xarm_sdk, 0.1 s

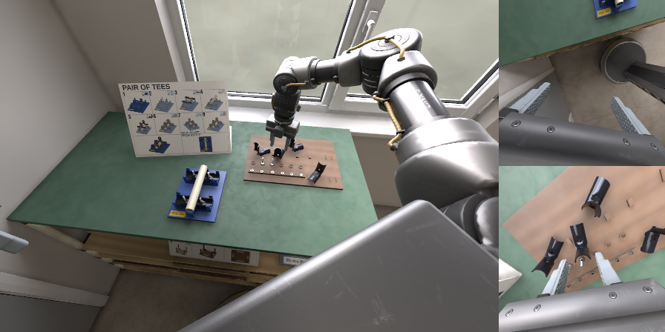R 578 -381 97, 0 0 -100, -79 -62 0, 49. L 421 290 334, 0 0 -100, -87 -50 0, 110. Base. Camera 120 -32 654, 57 -27 -77, -43 -90 0
right.set_servo_cartesian([578.3, -380.6, 96.9, 179.9, 0.2, -51.7])
right.set_gripper_position(378)
left.set_servo_cartesian([420.5, 290.4, 333.6, -179.9, -0.2, -60.0])
left.set_gripper_position(850)
base.move(0.0, 0.0, 0.0)

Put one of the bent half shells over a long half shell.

right.set_servo_cartesian([578.5, -380.7, 87.7, 179.9, 0.2, -51.7])
left.set_servo_cartesian([420.3, 290.4, 333.6, -179.9, -0.2, -60.0])
